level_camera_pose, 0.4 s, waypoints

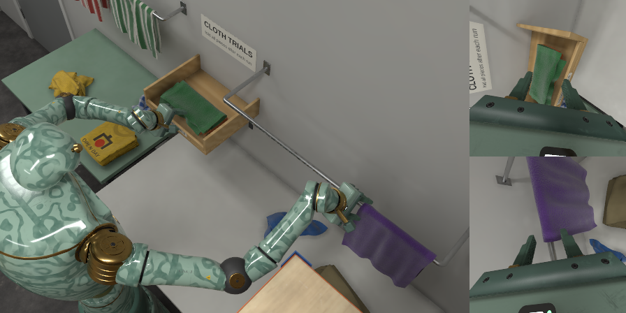R 375 1177 657, 74 65 19, -50 71 -50, 50. L -188 1317 1098, 54 64 54, -46 76 -45, 59. Base. Camera 1776, 1 81 58, 100 -1 0
R594794414574565519450571450050 L453829525554564554454576455059 B500500500

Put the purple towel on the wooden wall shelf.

R600800416573565519450571450040 L453829525554564555454577456059
